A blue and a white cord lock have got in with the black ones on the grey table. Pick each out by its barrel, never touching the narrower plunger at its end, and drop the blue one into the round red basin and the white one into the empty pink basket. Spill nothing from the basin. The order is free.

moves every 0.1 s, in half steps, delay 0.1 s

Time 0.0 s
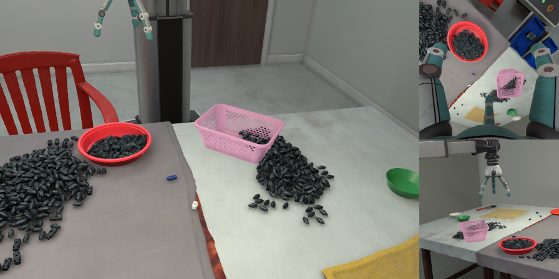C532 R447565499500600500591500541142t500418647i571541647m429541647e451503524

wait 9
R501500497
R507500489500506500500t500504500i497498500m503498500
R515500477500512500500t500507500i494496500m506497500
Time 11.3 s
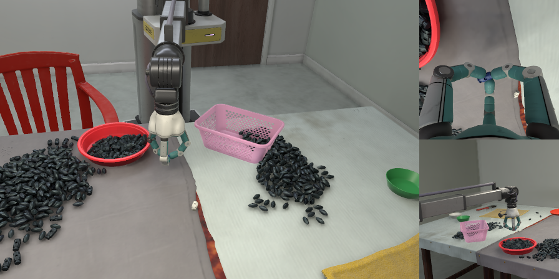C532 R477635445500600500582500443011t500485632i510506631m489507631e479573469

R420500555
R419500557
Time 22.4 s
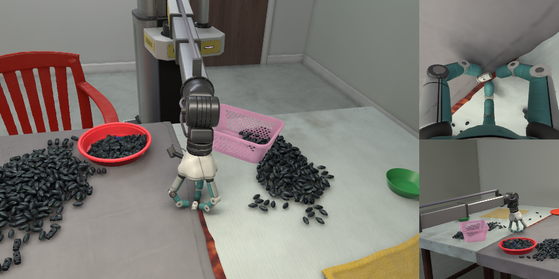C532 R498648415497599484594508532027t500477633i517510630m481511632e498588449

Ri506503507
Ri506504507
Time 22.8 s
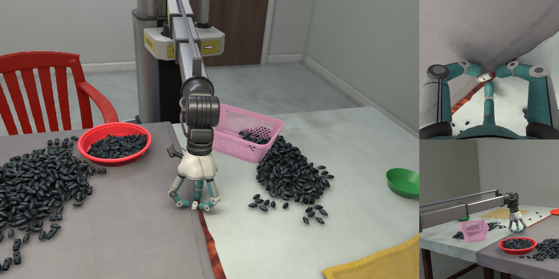C532 R498648415497599484594508532027t500477633i517510630m481511632e498588449

Ri509505508
hold
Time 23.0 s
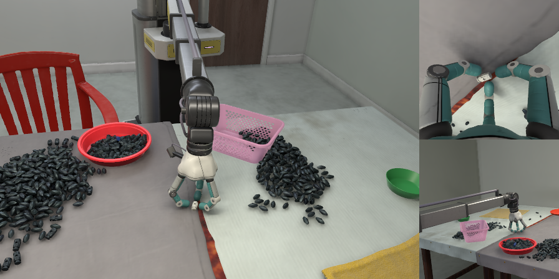C532 R498648415497599484594508532027t500477633i517510630m481511632e498588449

Ri510505509
Ri511506509
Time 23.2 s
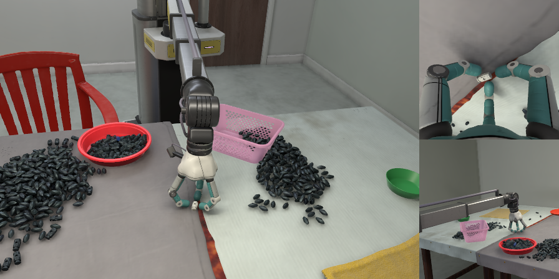C532 R498648415497599484594508532027t500477633i517510630m481511632e498588449

hold
Ri512507509
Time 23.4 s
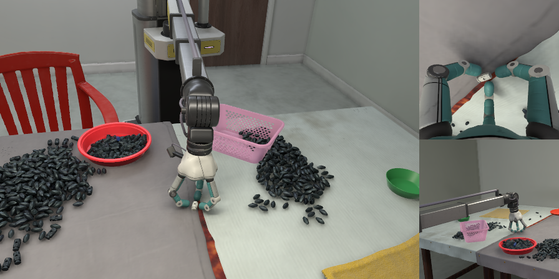C532 R498648415497599484594508532027t500477633i517510631m481511632e498588449

Ri513507510
hold
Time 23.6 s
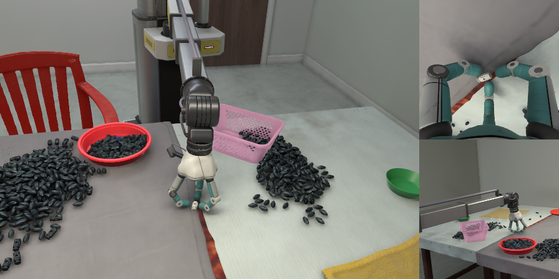C532 R498648415497599484594508532027t500477633i517510631m481511632e498588449

Ri514508510
R499504496i515508510
hold
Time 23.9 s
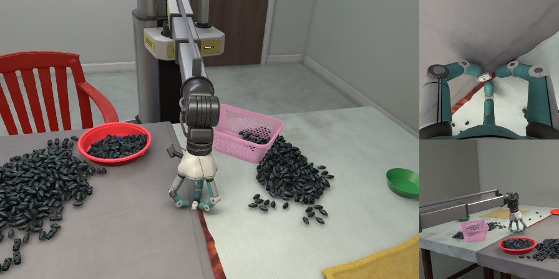C532 R498648415497599484594508532027t500477633i517510631m481511632e498588449

Ri516509510
Ri517509511
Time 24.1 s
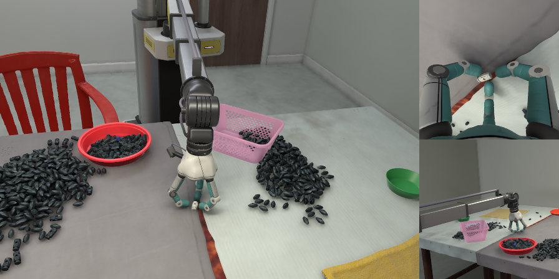C532 R498648415497599484594508532027t500477633i517510631m481511632e498588449

hold
Ri518509511
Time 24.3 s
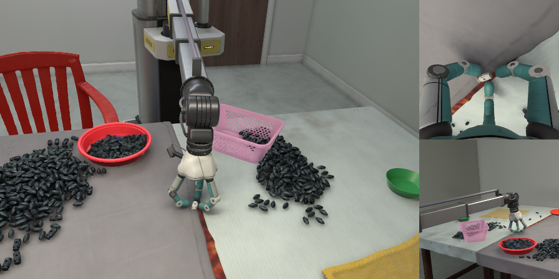C532 R498648415497599484594508532027t500477633i517510631m481511632e498588449

Ri519510511
hold
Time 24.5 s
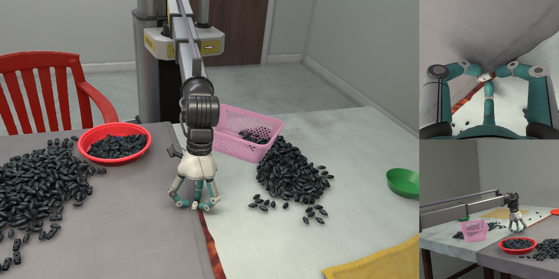C532 R498648415497599484594508532027t500477633i517510631m481511632e498588449

Ri520510511
hold
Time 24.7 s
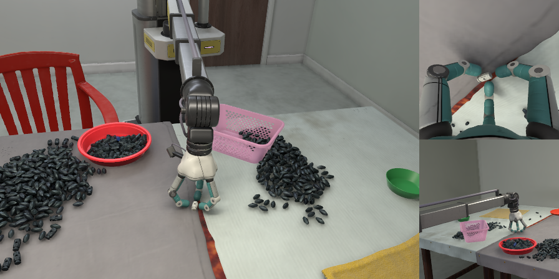C532 R498648415497599484594508532027t500477633i517510631m481511632e498588449

hold
Ri521511511
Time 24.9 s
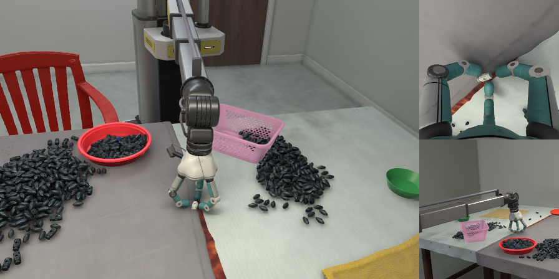C532 R498648415497599485594508532027t500477633i517510631m481511632e498588449

hold
hold
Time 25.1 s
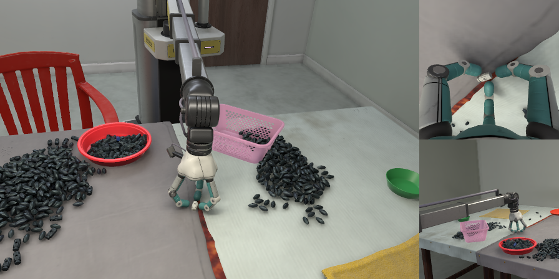C532 R498648415497599485594508532027t500477633i517510631m481511632e498588448

Ri522511511
hold
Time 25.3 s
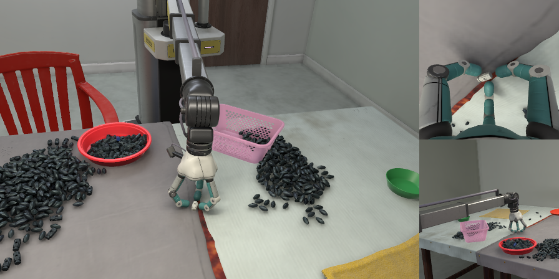C532 R498648415497599485594508532027t500477633i518510631m481511632e498588448

hold
Ri522511511
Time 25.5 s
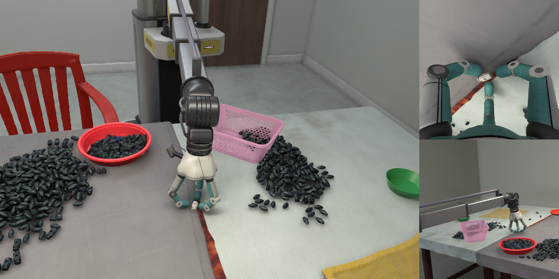C532 R498648415497599485594508532027t500477633i518510631m481511632e498588448

Ri523511511
hold
hold
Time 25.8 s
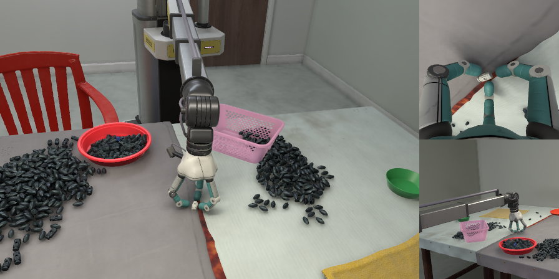C532 R498648415497599485594508532027t500477633i518510631m481511632e498588448

hold
Ri524512511
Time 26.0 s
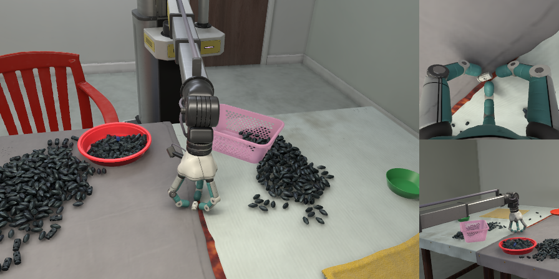C532 R498648415497599485594508532027t500477633i518510631m481511632e498588448

hold
hold
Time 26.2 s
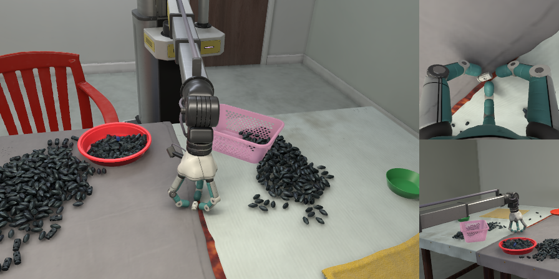C532 R498648415497599485594508532027t500477633i518510631m481511632e498588448

hold
Rt500501500i518509510
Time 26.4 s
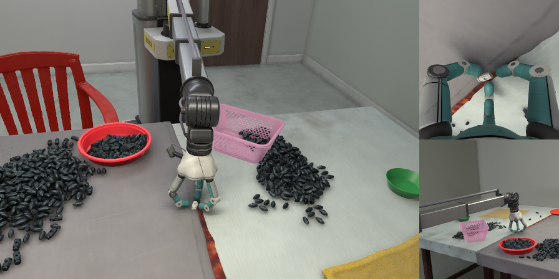C532 R498648415497599485594508532028t500477633i518511631m481511632e498588448

Rt500505500i503501504m503498500
Rt500505500i499499502m504498500
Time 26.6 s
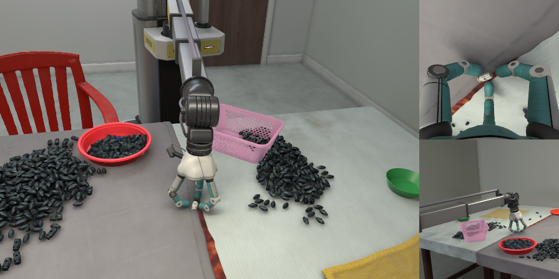C532 R498648415497599485594508532027t500478633i518511631m481511632e498588448

Rt500505500i498499502m504498500
Rt500504500i499499503m504498500
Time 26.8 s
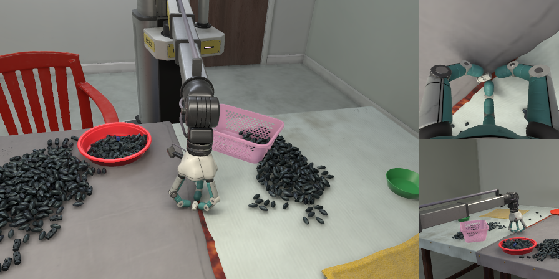C532 R498648415497599485594508532022t500481633i517510630m483510632e498588449

Rt500504500i499499503m504498500
Rt500504500i499499503m504498500
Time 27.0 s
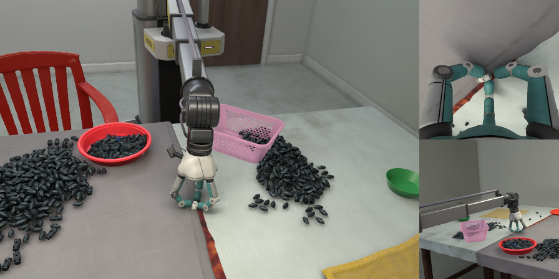C532 R498648415497599484594508532017t500484633i515509630m485509632e498588449

Rt500501500i499499503m502499500
Rt500499500i499499503m499500500
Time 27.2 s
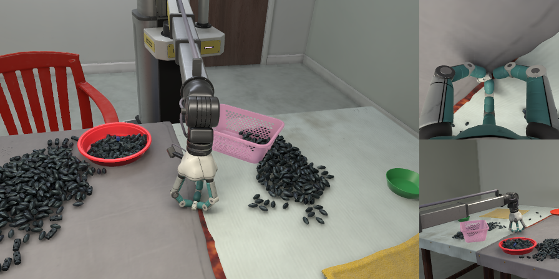C532 R498648415497599484594508532014t500486633i513508630m487508633e498588449

Ri498499503
Ri498499502
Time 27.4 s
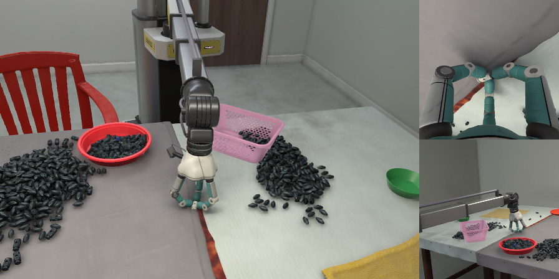C532 R498648415497599484594508532013t500486633i512507630m487508633e498588449

Ri498499502
Ri498499502
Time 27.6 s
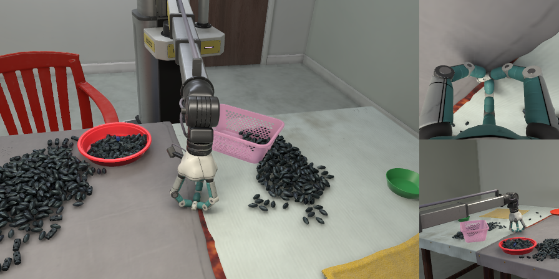C532 R498648415497599484594508532012t500485633i510506631m486508633e498588449

Ri498499502
Ri498499502
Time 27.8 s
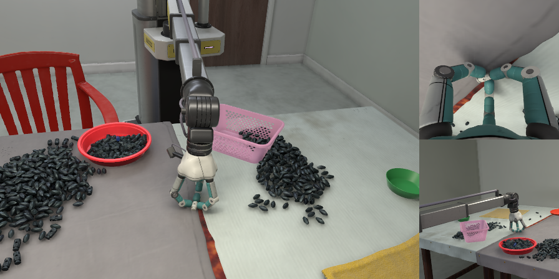C532 R498648415497599484594509532011t500485633i508505631m486508633e498588449

Ri502501502
Rt500503499i500500499m503498498
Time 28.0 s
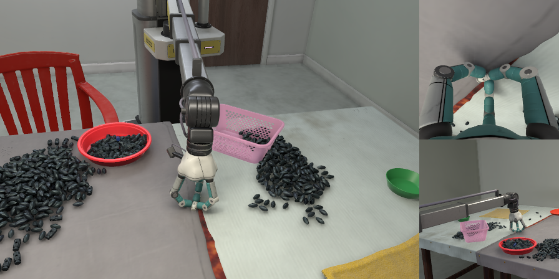C532 R498648415497599484594509532010t500485633i507504631m486508633e498588449

Rt500504498i498499498m505497497
hold
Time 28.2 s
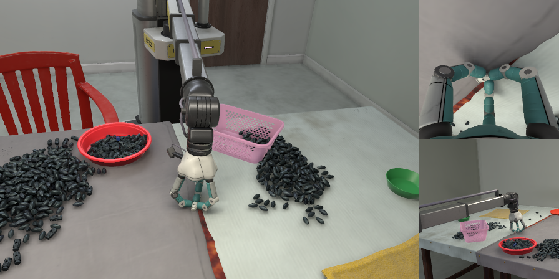C532 R498648415497599484594509532010t500485633i507504631m486508633e498588449

hold
hold
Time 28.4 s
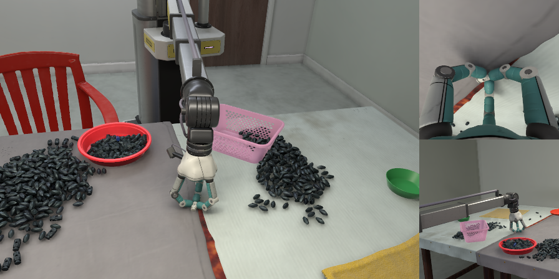C532 R498648415497599484594509532008t500486632i507504630m487508632e498588449

hold
R499492498e498492501
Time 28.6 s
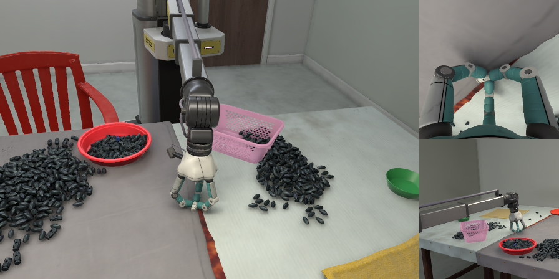C532 R498648415497599484594509532008t500486632i507504630m487508632e498588449

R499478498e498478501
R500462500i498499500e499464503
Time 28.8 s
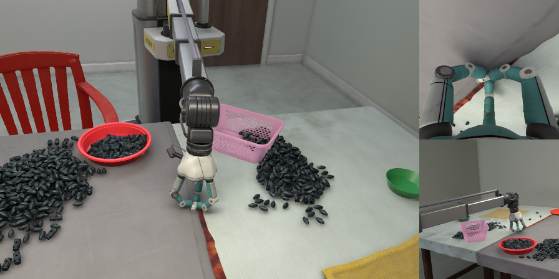C532 R498648414497599484594509532008t500486632i507504630m487508632e498587449

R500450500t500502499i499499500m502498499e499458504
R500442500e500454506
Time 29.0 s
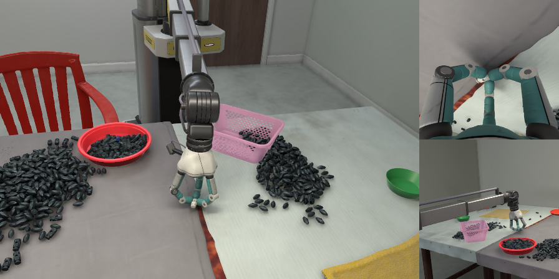C532 R498644414497599483594509532008t500486632i506504630m488508632e498584449

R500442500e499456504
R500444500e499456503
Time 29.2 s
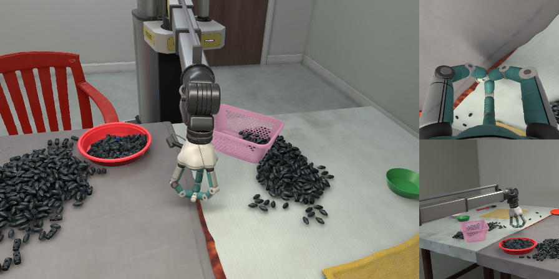C532 R498640414496598483594509532008t500486632i506504631m488508632e498578450

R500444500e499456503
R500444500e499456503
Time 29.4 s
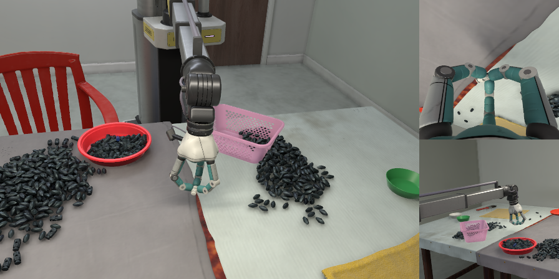C532 R498634414496598482594509532008t500486632i506504631m487508632e498573450

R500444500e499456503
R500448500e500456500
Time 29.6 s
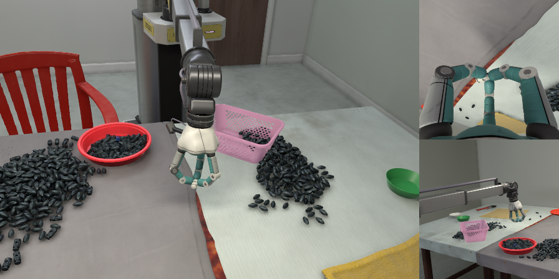C532 R498629414496598482594509532008t500486632i506504631m487508632e498568450

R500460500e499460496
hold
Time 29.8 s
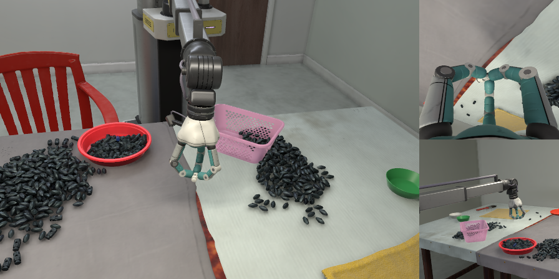C532 R498625414496598482594509532008t500486632i506504631m487508632e498563450

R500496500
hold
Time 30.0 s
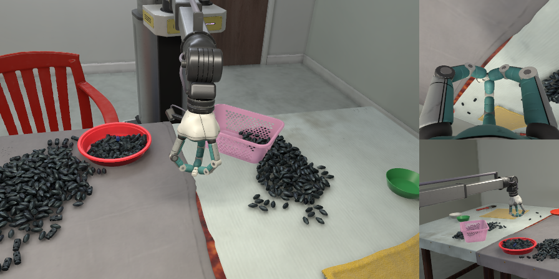C532 R498621414496599483594509532008t500486632i506504631m487508632e498560449

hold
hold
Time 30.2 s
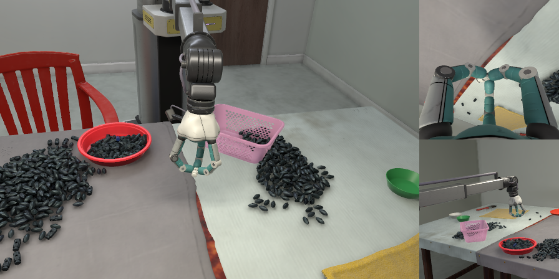C532 R498621414496599483594509532008t500486632i506504631m487508632e498561449

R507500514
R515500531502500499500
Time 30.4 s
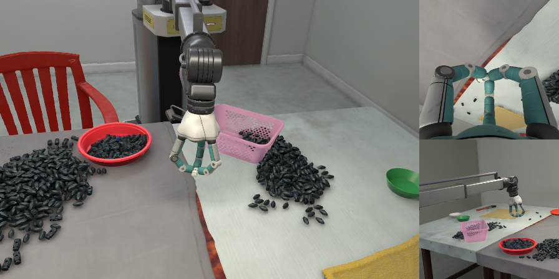C532 R498621414496599483594509532008t500486632i506504631m487508632e498561449

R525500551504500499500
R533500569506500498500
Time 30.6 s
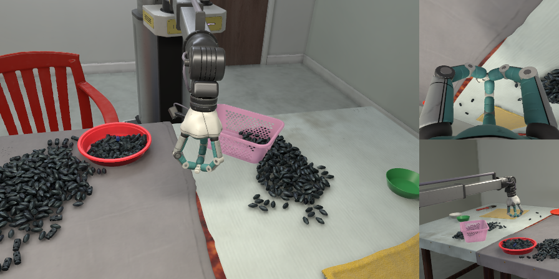C532 R500622419497599484594508532008t500486632i506504631m487508632e499561452

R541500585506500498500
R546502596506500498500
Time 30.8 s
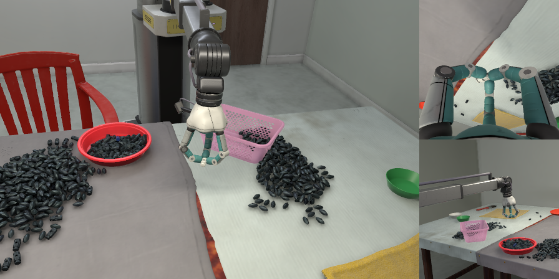C532 R504622427498599486594507532008t500486632i506504631m487508632e502561458

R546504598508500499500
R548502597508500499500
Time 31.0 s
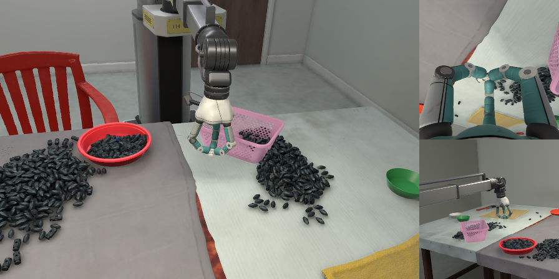C532 R509622438498599488594506532008t500486632i506504631m487508632e506561467

R548500597508500497500
R547500600508500497500
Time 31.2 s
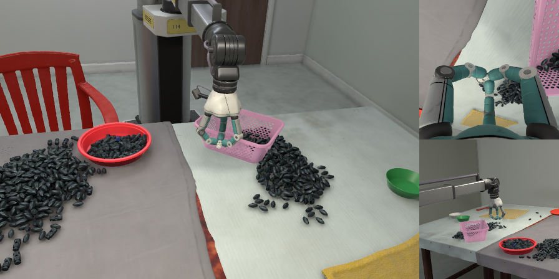C532 R514622449498600491594504532008t500486632i506504631m487508632e510561476

R547500600508500499500
R546502596508500499500
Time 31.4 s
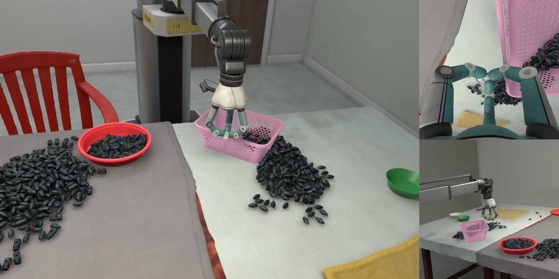C532 R519622460499600494594503533008t500486632i506504631m487508632e514561485

R543502589508500497500
R536500576506500498500
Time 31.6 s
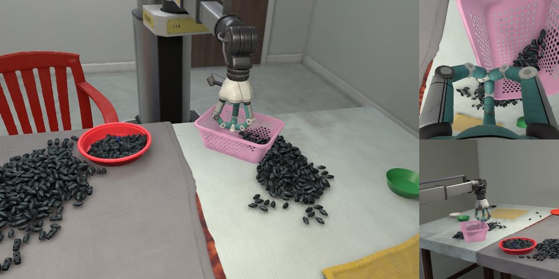C532 R524622470499600497595502533008t500486632i506504631m487508632e518561494

R529500556504498499500
R518500538504500499500
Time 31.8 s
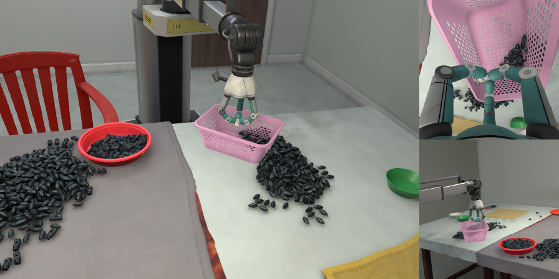C532 R527622478500600498594501533008t500486632i506504631m487508632e521561502

R509502518504500499500
R504500505
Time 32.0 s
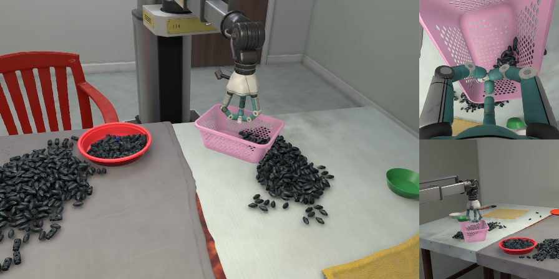C532 R529622481500600499594500533008t500486632i506504631m487508632e522561505

hold
hold
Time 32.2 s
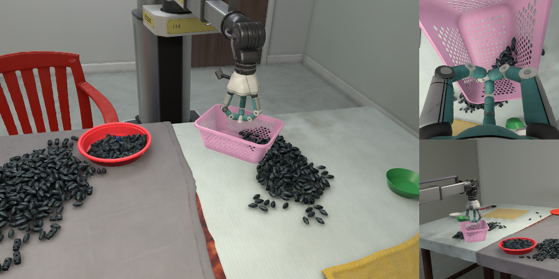C532 R529622482501600500594499533008t500486632i506504631m487508632e522561506

hold
R498510501e500510500
R498526501i498500499e500526500
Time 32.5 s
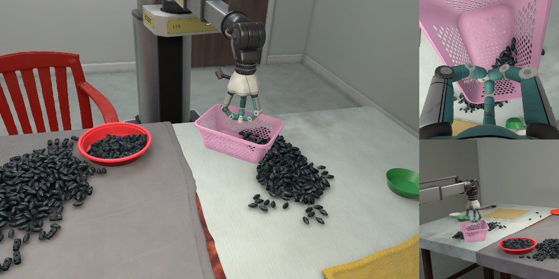C532 R529622482501600500594499533008t500486632i506504631m487508632e522561506

R500542500e500538500
R499552498e502544499
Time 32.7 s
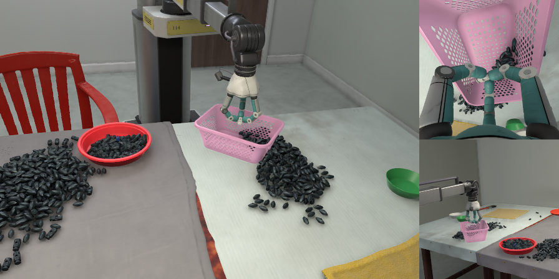C532 R529625482501600500594499533008t500486632i506504631m487508632e522563506

R500558500e502544499
R500556500e501544502
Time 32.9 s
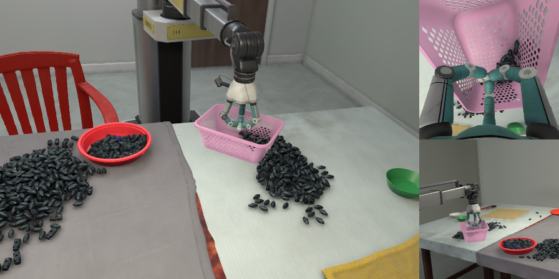C532 R529630482501600500594499533008t500486632i506504631m487508632e522568506

R500554500e501544502
R500546500e500544500
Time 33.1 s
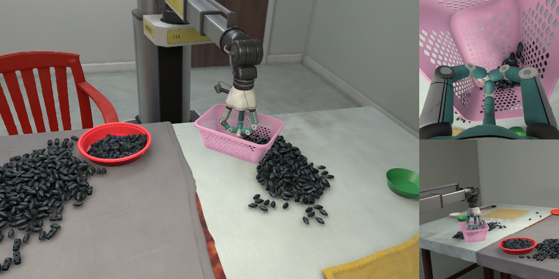C532 R529634482501600500594499533008t500486632i506504631m487508632e522573506

R500528500e501528502
hold
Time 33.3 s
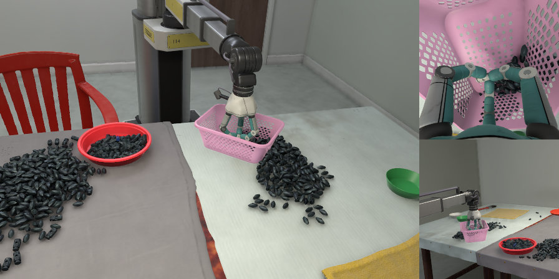C532 R529640482501600500594499533008t500486632i506504631m487508632e522578506

hold
hold
